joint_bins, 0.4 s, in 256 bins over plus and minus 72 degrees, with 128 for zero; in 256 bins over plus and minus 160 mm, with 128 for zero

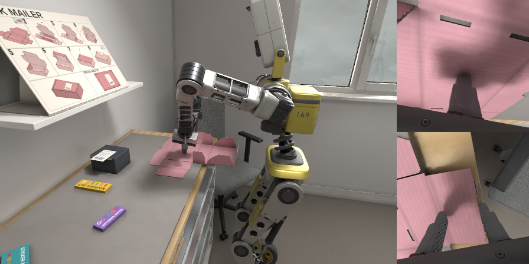R joints 63 51 -69 104 -104 89 50, 434 -217 40, 1 8 -100, -1 -100 -8, 48. L joints 113 17 -141 107 -80 18 169, 425 23 30, 14 -41 -90, 99 5 13, 0. Torso joints 432. Base. Camera 136 1031 543, 20 -91 -37, -98 -22 1

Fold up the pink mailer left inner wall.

134 118 129 129 130 136 139 106 128 128 128 128 128 128 128 1 128 128 128 128
